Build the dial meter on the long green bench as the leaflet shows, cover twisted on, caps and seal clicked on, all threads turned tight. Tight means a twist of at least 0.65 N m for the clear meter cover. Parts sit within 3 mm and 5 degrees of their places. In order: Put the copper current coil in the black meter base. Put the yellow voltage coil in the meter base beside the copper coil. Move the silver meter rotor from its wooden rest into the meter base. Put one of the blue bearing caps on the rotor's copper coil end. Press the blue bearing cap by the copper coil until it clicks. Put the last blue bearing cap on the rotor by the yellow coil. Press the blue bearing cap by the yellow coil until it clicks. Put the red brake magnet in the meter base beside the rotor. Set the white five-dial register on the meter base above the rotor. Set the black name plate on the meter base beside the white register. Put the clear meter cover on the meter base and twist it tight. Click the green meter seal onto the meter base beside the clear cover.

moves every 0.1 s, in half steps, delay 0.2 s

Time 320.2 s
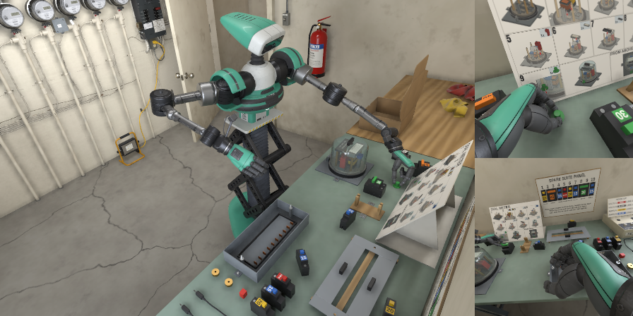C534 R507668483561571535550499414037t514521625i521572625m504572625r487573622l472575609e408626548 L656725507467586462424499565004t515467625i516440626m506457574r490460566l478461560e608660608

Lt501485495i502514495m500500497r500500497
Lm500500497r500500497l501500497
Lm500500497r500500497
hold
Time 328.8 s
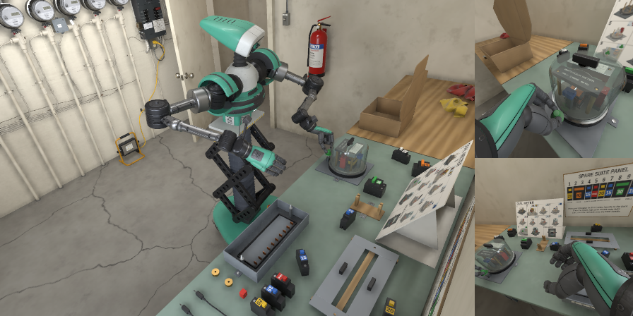C534 R522668485549571550571499430037t514521625i521572625m504572625r487573622l472575609e410626521 L593713561515587454406499467003t515466624i516441625m507455562r490457556l478459551e591665654

L500514500
L500516500
L500516500
L500512502
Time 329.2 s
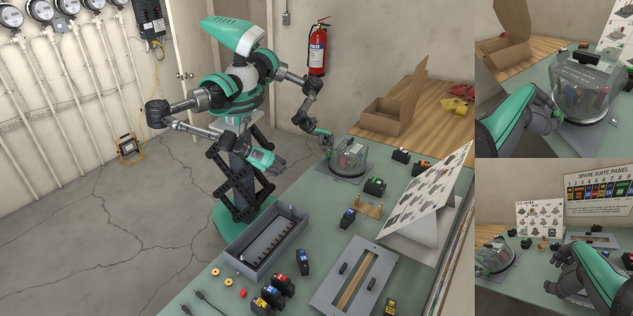C534 R522668485549571550571499430037t514521625i521572625m504572625r487573622l472575609e410626521 L593715561515587453406499467003t515466624i516441625m507455562r490457556l478459551e590666654

hold
L500502500t502485495
hold
hold
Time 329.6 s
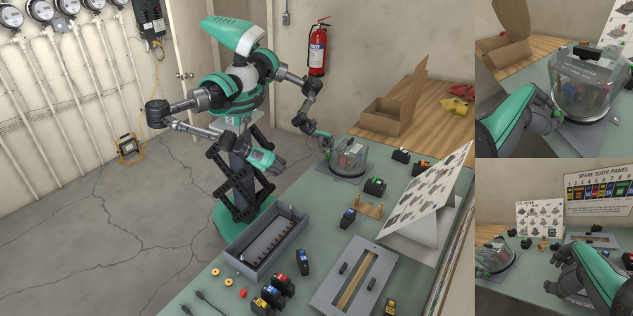C534 R522668485549571550571499430037t514521625i521572625m504572625r487573622l472575609e410626521 L593717561515587453406499467003t515466624i516441625m507455562r490457556l478459551e590667654

hold
hold
L500506500t502484495i503515495
L500514500t502483494i503516494e501498498
L500518500i503517494
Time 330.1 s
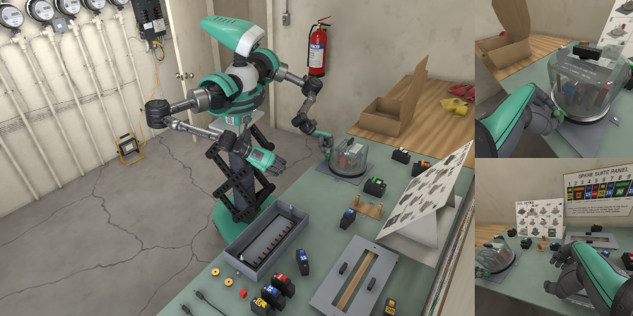C534 R522668485549571550571499430037t514521625i521572625m504572625r487573622l472575609e410626521 L593717561515587453406499467003t515466624i516441625m507455562r490457556l478459551e590667654

L500524502
L500528502502500501500
L500534502
hold
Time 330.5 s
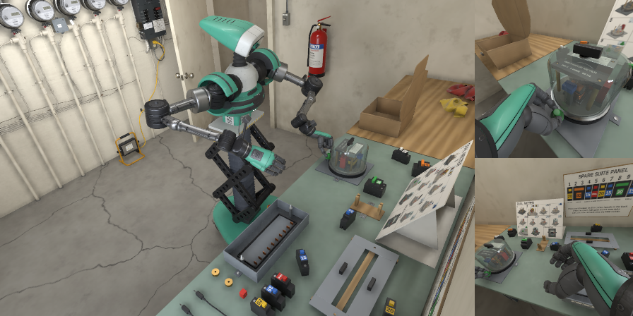C534 R522667485550571550571499430037t514521625i521572625m504572625r487573622l472575609e410626521 L593718561516586452406499467003t517466624i517441626m507455562r490457556l478459551e590667654

L502532500
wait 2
L502520500
L502508500
L501496498
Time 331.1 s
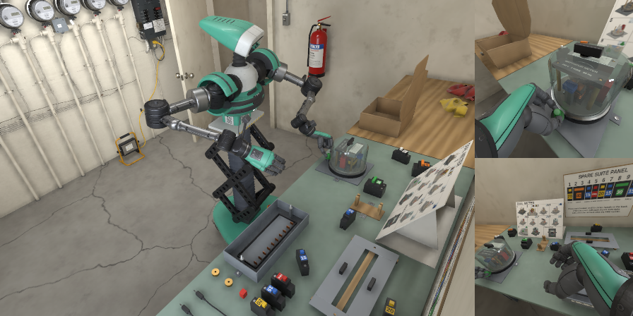C534 R522667485550571550571499430037t514521625i521572625m504572625r487573622l472575609e410626521 L593719561516586452406499467003t517466624i518441626m507455562r490457556l478459551e590667654

L501486498
L500486500
L500488500
hold
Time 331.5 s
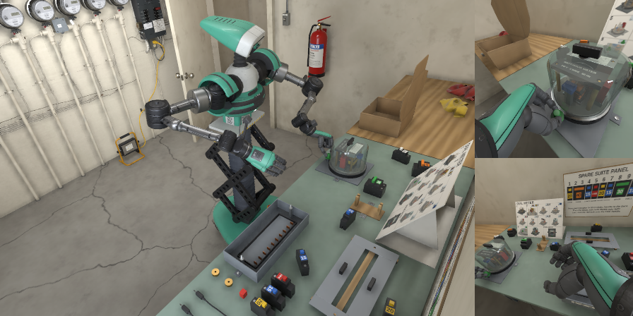C534 R522668484549571550571499430037t514521625i521572625m504572625r487573622l472575609e410626521 L593718561515587454406499467003t515466624i517441626m507455562r490457556l478459551e590667654

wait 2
Lt504483494i502517493
hold
Lt502491498i501509497
L498498500t500499500i501500500
Lt500501500i500499500
L499502502t500501500i500498500
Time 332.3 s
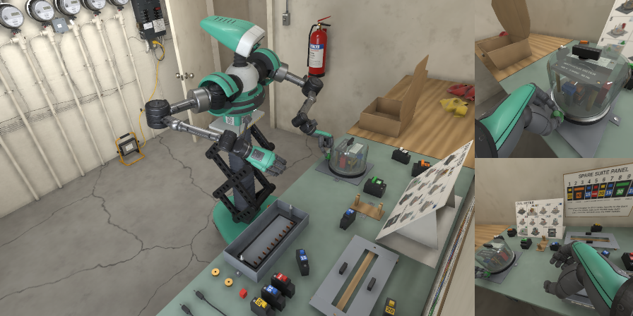C534 R522668484549571550571499430037t514521625i521572625m504572625r487573622l472575609e410626521 L593717560515587453406499467003t514466624i516441626m507455562r490457556l478459551e590667653

Lt501502500i500498500
Lt501503500i500498500
Lt500505500i499495500m500501504r500501502l500500502
Lt501503500m500501506r500502506l500501503
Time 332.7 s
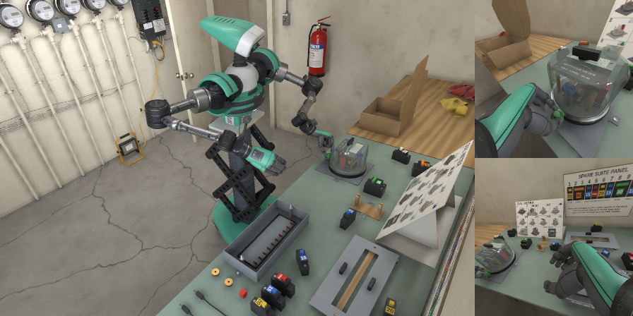C534 R522668485550571550571499430037t514521625i521572625m504572625r487573622l472575609e410626521 L593717560516587453406499467007t514468624i517439626m507455562r490457556l478459551e590667654

Lm500500507r500501505l501502506
Li499500500m500500506r500501503
Lm499500505r500500502l500500503
Lm500501504r500500502l500500502
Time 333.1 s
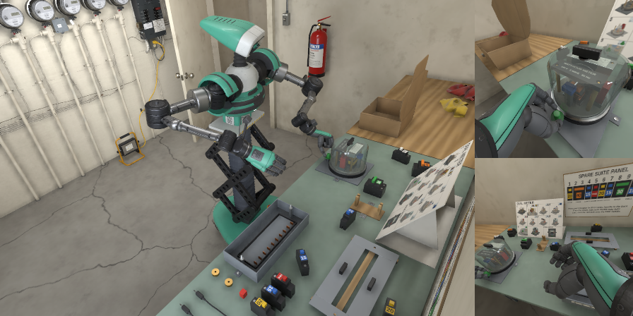C534 R522668485549571550571499430037t514521625i521572625m504572625r487573622l472575609e410626521 L593717561515587453406499467012t515472624i516434626m507456568r490459561l478460554e590667654

Lm500500502r500500502l500500502
Lm500500502r500500502
L498500500r500500502
Ll500500501
Lr500501501
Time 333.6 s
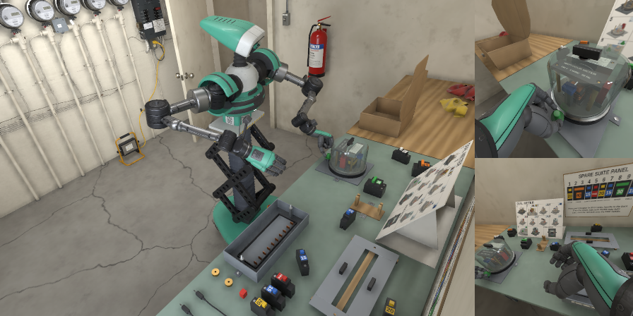C534 R522668485549571550571499430037t514521625i521572625m504572625r487573622l472575609e410626521 L593717561515587453406499467012t515472624i515434626m506457574r490459564l479461559e590667654

Lr500501501
L500494500
L500486500
L499472504e507484502
L499462511e510480506
L493448522e513478517
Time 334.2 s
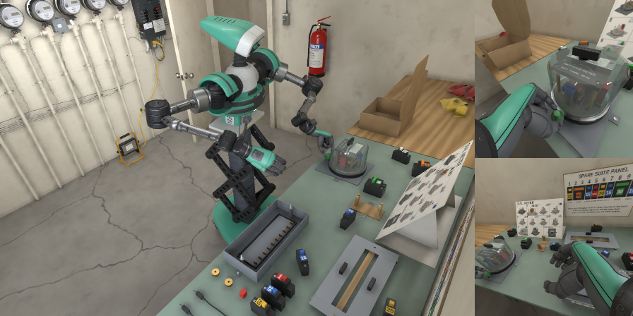C534 R522668485549571550571499430037t514521625i521572625m504572625r487573622l472575609e410626521 L593716561515587453406499467012t515472624i515434626m506457574r490460566l478461560e590666654

L491440537e511480528
L490432552e513474542
L493432564e512470555
L500434574e510468565
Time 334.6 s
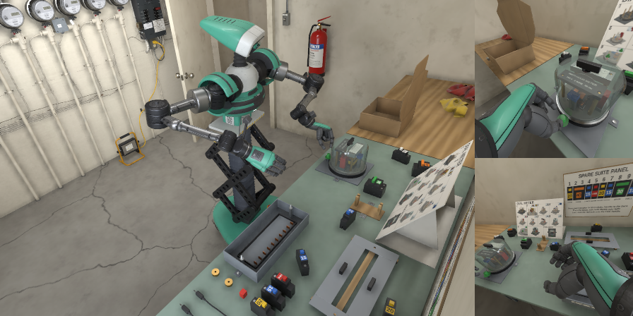C534 R522668484549571550571499430037t514521625i521572625m504572625r487573622l472575609e410626521 L591706565515587453406499467012t515472624i515434626m506457574r490460566l478461560e592662657

L509436576e506466575
L514444571e502466574
L515452560
L513466544
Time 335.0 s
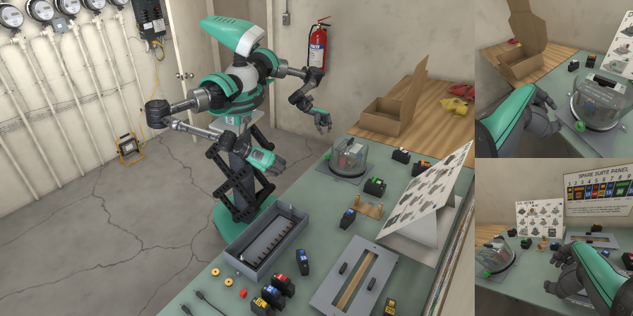C534 R522668485549571550572499430037t514521625i521572625m504572625r487573622l472575609e410626521 L592693579515587453406499467012t515472624i515434626m506457574r490460566l478461560e594656670

L509476529
L503488514
hold
hold
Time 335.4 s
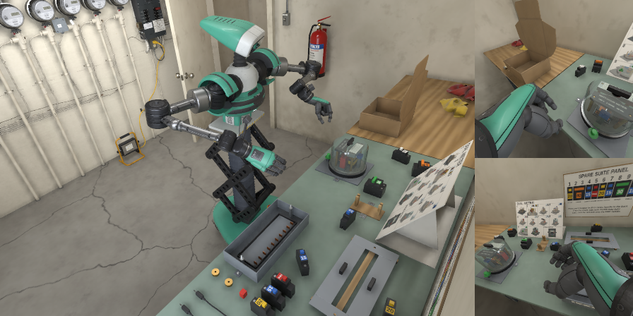C534 R522668485550571550571499430037t514521625i521572625m504572625r487573622l472575609e410626521 L594685588515587453406499467012t515472624i515434626m506457574r490460566l478461560e594651681

hold
hold
hold
hold
